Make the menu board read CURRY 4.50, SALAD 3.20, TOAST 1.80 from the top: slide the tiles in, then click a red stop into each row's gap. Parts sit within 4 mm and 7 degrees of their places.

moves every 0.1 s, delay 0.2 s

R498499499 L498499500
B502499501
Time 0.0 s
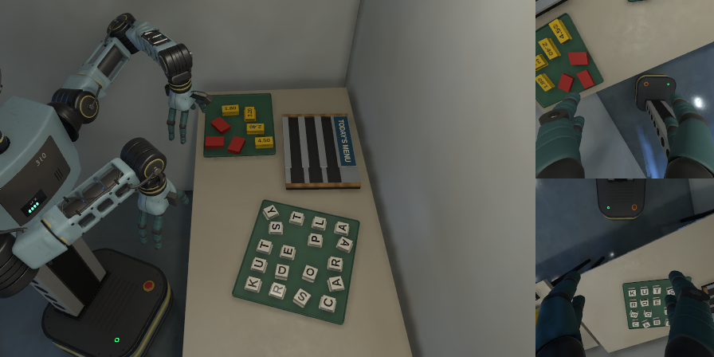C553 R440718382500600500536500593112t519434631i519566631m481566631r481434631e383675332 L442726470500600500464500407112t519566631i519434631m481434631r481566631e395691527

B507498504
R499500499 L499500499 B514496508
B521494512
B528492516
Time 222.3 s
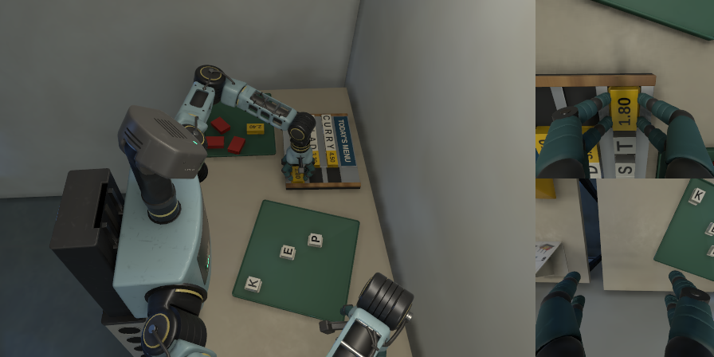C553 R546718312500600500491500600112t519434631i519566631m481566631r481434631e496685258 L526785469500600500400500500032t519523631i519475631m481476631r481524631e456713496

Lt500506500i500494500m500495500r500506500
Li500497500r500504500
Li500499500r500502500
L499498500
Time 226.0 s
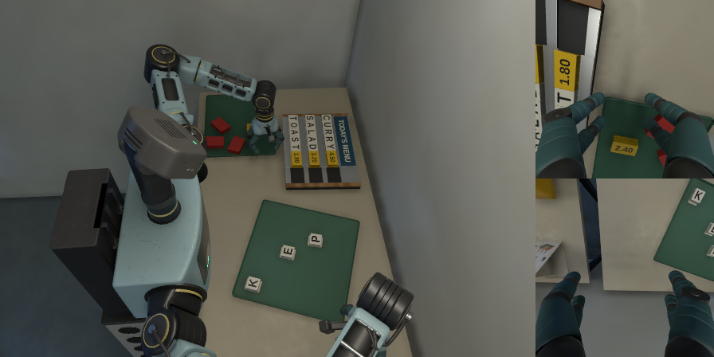C553 R546718312500600500491500600112t519434631i519566631m481566631r481434631e497685258 L494773494501600500405500470051t519534631i519466631m481466631r481534631e420690490

L447500548500485500500
L447501549501485500500
L448504548501485501500
L453507543501485501500
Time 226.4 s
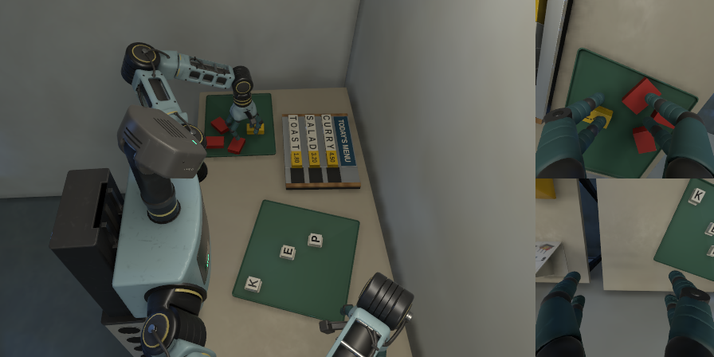C553 R546718312500600500491500600112t519434631i519566631m481566631r481434631e497685258 L476773511501600499411500454051t519534631i519466631m481466631r481534631e411686483

L460510536501486501500
L470511526501488501500
L479511518501492501500
L489508509501495500500
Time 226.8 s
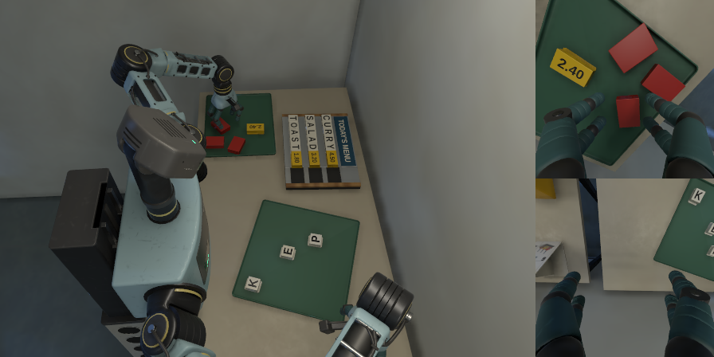C553 R546718312500600500491500600112t519434631i519566631m481566631r481434631e497685258 L460776525500600499421500439051t519534631i519466631m481466631r481534631e408686481

hold
hold
hold
L499506499e501505502
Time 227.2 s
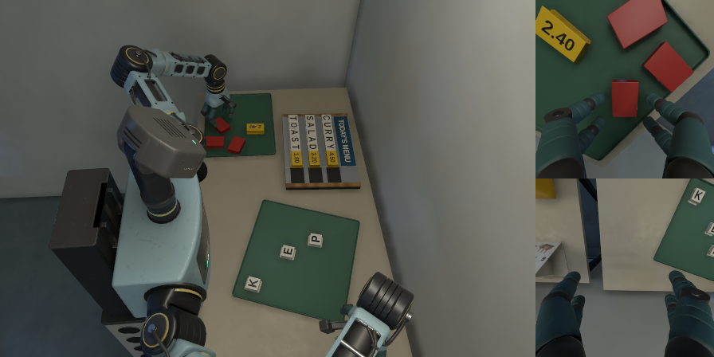C553 R546718312500600500491500600112t519434631i519566631m481566631r481434631e497685258 L457779529500600500425500434051t519534631i519466631m481466631r481534631e408687482

L498513500e502508504
L499519500
L499520499
L499516499
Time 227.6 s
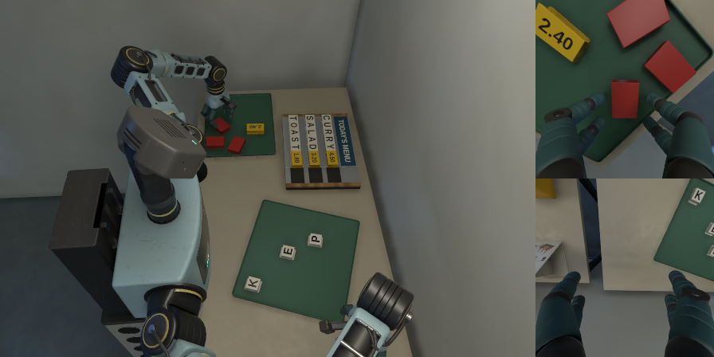C553 R546718312500600500491500600112t519434631i519566631m481566631r481434631e497685258 L456781529500600500425500434051t519534631i519466631m481466631r481534631e409689483

L499510499500500500500
L499505499
hold
hold
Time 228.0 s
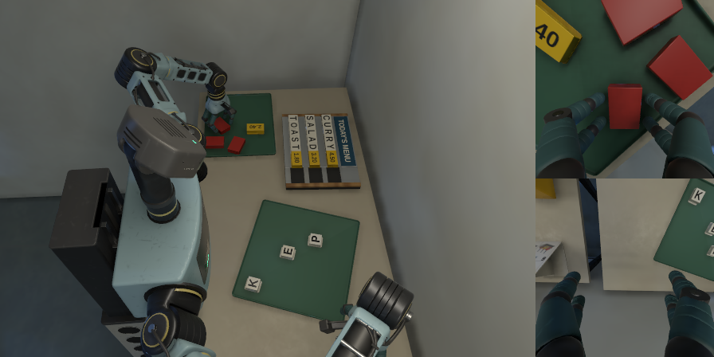C553 R546718312500600500491500600112t519434631i519566631m481566631r481434631e497685258 L456787529500600500425500434051t519534631i519466631m481466631r481534631e410690484

hold
Lt500495500i500505500m500505500r500495500
hold
Lm500505500
Lt500496500i500505500m500505500r500495500
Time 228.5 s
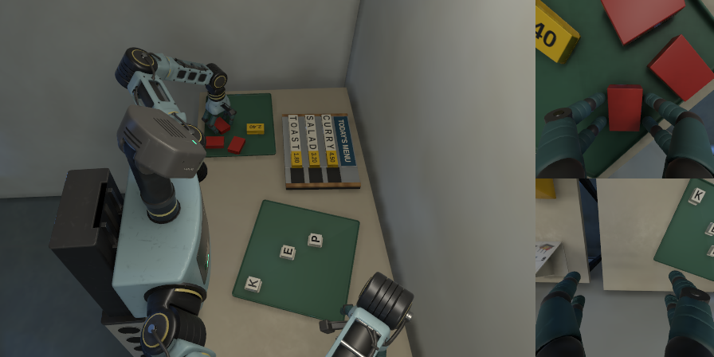C553 R546718312500600500491500600112t519434631i519566631m481566631r481434631e497685258 L456787529500600500425500434045t519530631i519469631m481469631r481531631e410690484

Lt500496500i500505500m500505500r500495500
Lt500498500i500505499m500505499
Lt500493498i500512497m500512497r500488497
Lt500488497i500519495m500520494r500481495
L499497499i500519494r500480494
L499488499t500488497
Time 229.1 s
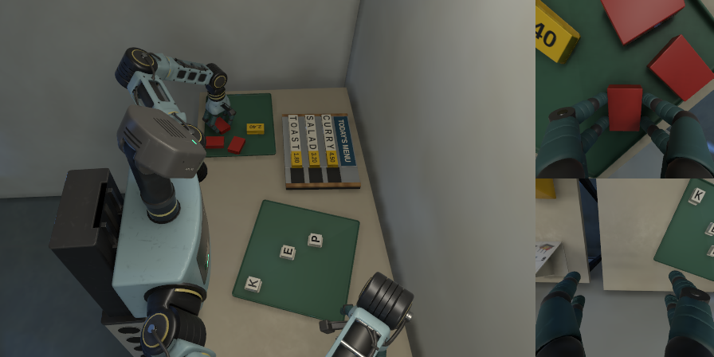C553 R546718312500600500491500600112t519434631i519566631m481566631r481434631e497685258 L456787529500600500425500434039t519527630i519472631m481472631r481528631e410690484

L500478499i500519495
L505471496500502500500
L512470492500504500500
L523474485500507500500
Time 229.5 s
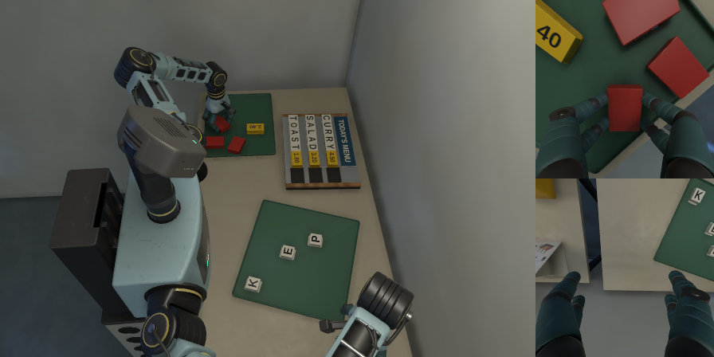C553 R546718312500600500491500600112t519434631i519566631m481566631r481434631e497685258 L457783529500600500425500434039t519527630i519473631m481472631r481527631e409688483

L533479479500509500500
L544486473500510500500
L552491468499510500500
L556496465499510500500
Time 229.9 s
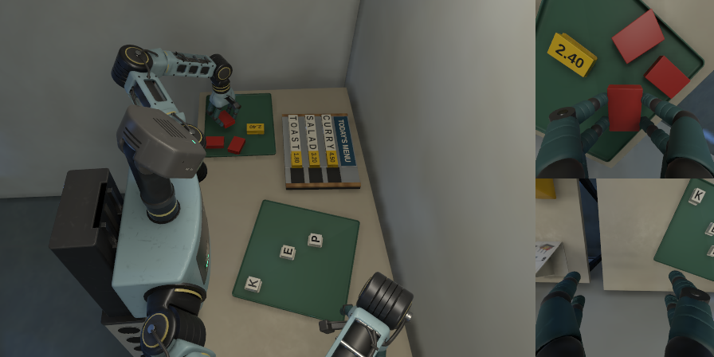C553 R546718312500600500491500600112t519434631i519566631m481566631r481434631e497685258 L467774523500600500419500442039t519527630i519473631m481472631r481527631e410686483

L558498463500511500500
L558499463500511499500e531518519
L558499464500511499500
L558499464500511499500
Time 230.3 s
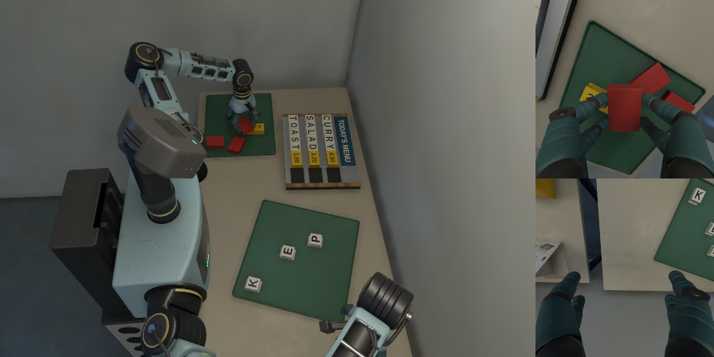C553 R546718312500600500491500600112t519434631i519566631m481566631r481434631e497685258 L484773512499600500413499451039t519527630i519473631m481472631r481527631e420689489

L558499464500511499500
L558500463500511499500
L558500463499510499500
L558499464500510500500
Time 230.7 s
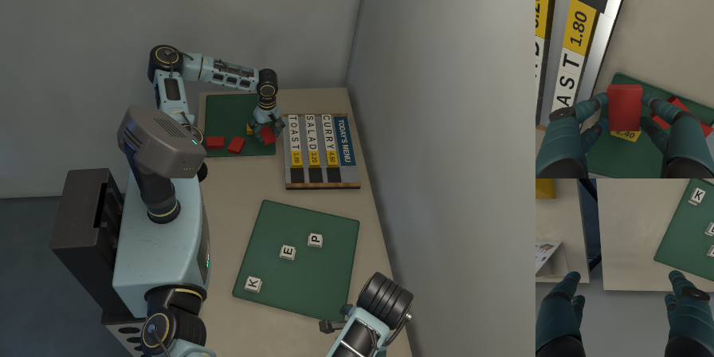C553 R546718312500600500491500600112t519434631i519566631m481566631r481434631e497685258 L505773501499600500407500463039t519527630i519473631m481472631r481527631e434698495

L558499464500510500500
L557499463500511499500
L557500463500511499500
L557501463500511499500
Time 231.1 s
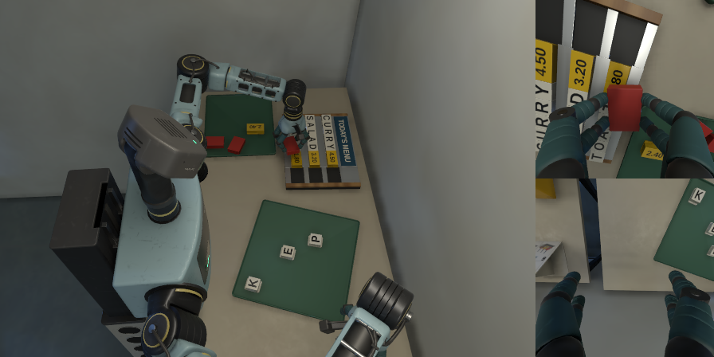C553 R546718312500600500491500600112t519434631i519566631m481566631r481434631e496685258 L525773489499600500403499474039t519527630i519473631m481472631r481527631e453709497

L557504464501511499500
L551508468501511499500
L543511473501510499500e544513478
L531513480500509499500
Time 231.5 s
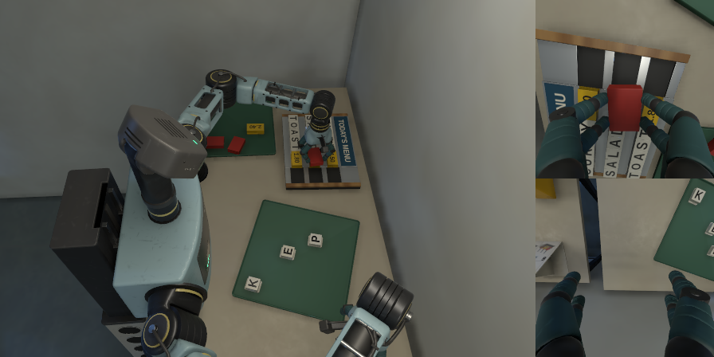C553 R546718312500600500491500600112t519434631i519566631m481566631r481434631e496685258 L547774475499600500401499489039t519527630i519473631m481472631r481527631e473718491

L521512487
L511509493500504498500
hold
hold
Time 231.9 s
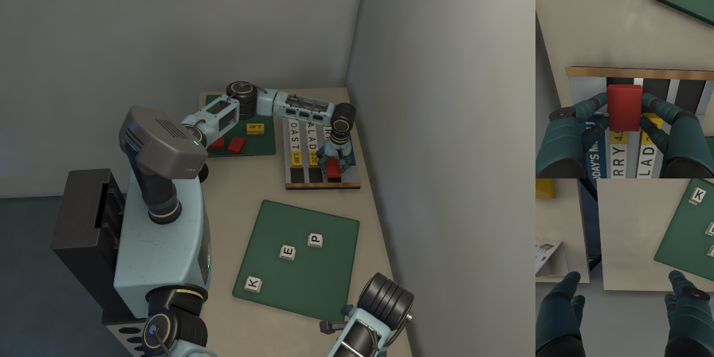C553 R546718312500600500491500600112t519434631i519566631m481566631r481434631e496686258 L556778470499600499400499496039t519527630i519473631m481472631r481527631e482720486

hold
hold
hold
L499505500
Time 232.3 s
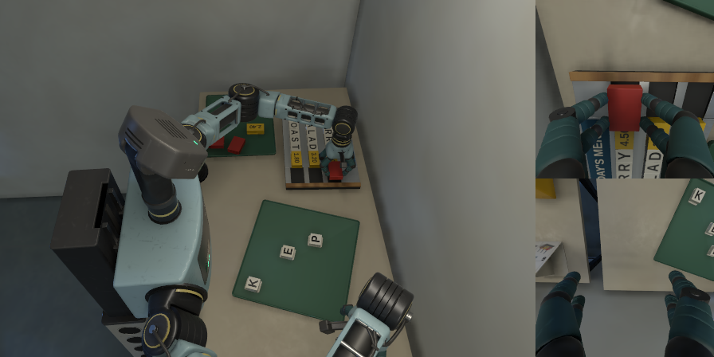C553 R546718312500600500491500600112t519434631i519566631m481566631r481434631e496686258 L557779470500600500400500498039t519527630i519473631m481472631r481527631e482721486

L499510500
L499513500
L499511500
L499508500
L499505500
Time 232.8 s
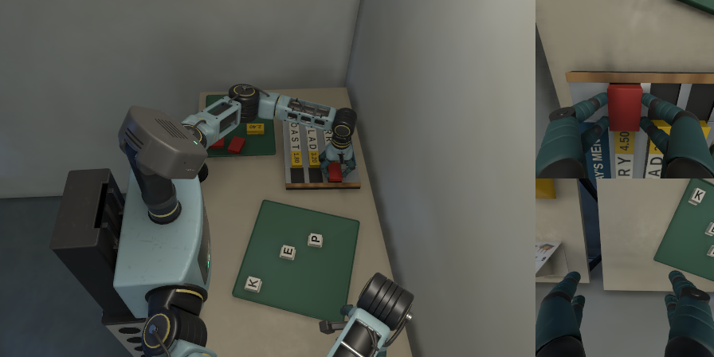C553 R546718312500600500491500600112t519434631i519566631m481566631r481434631e496686258 L557782470500600500400500498039t519527630i519473631m481472631r481527631e482722485

hold
hold
L499500500
hold
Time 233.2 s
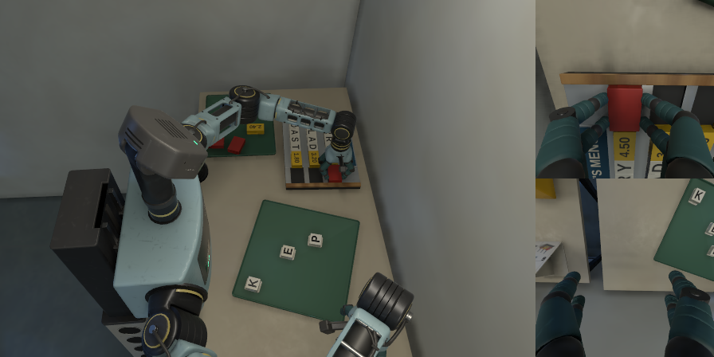C553 R546718312500600500491500600112t519434631i519566631m481566631r481434631e496686258 L557784470500600500400500498039t519527630i519473631m481472631r481527631e482722485

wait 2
L499503500
L499506500
L499508500
L499510500
L499510500
hold
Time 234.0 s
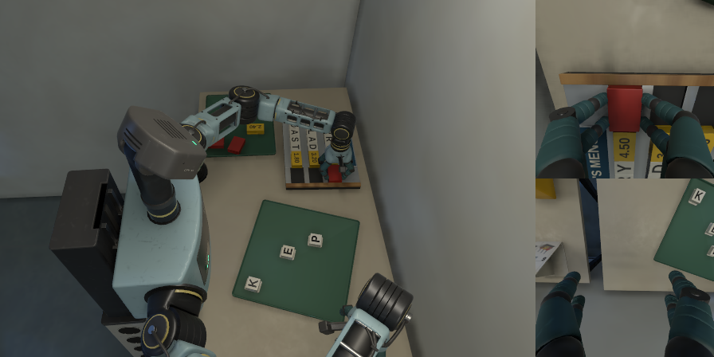C553 R546718311500600500491500600112t519434631i519566631m481566631r481434631e496685258 L557785470501600500400501498039t519527630i519473631m481472631r481527631e482723485

L499505500500500501500
L499500500
L499498500
L499497500
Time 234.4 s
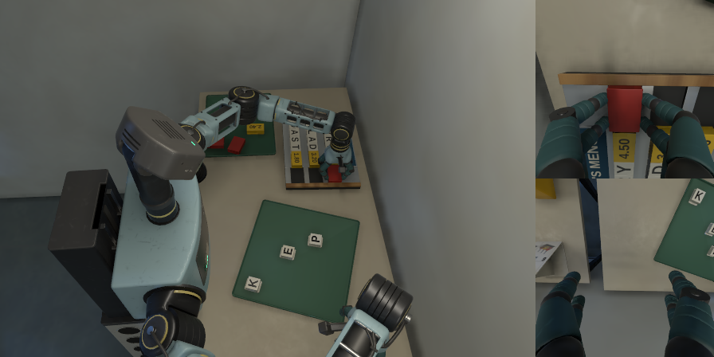C553 R546718311500600500491500600112t519434631i519566631m481566631r481434631e497686258 L557785470500600500400500498039t519527630i519473631m481472631r481527630e482723485

L499496500
hold
hold
L498499499
